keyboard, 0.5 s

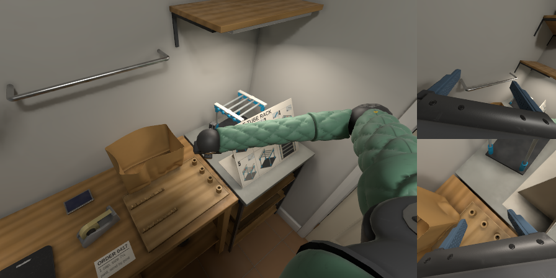R -2 656 575, -3 85 53, 100 1 3, 90. L -515 132 316, 3 7 100, 100 -6 -3, 110. Base. Head -22 45. Camera 812, 0 71 71, 100 0 0

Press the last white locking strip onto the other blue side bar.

R> a21 r58 w93 k3 e15 L> s1
